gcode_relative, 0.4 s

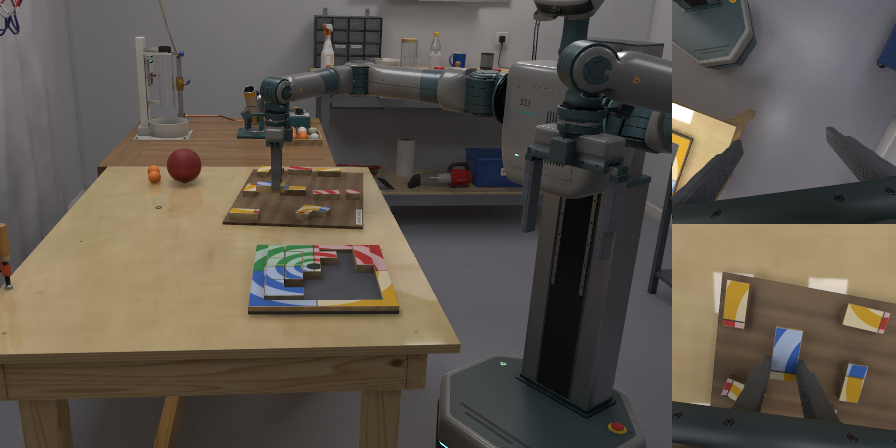R 510 -595 85, -1 -1 -100, -59 -81 1, 38. L 603 425 259, 0 0 -100, 0 100 0, 128. Base. Camera 1483 1032 620, -56 -76 -33, -81 58 2

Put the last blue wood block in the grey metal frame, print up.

T1 G91 G1 X46.8 Y105.0 Z0.6 A0.1 B-0.2 C0.4 S26.1
T2 G91 G1 X0.2 Y0.3 Z-0.2
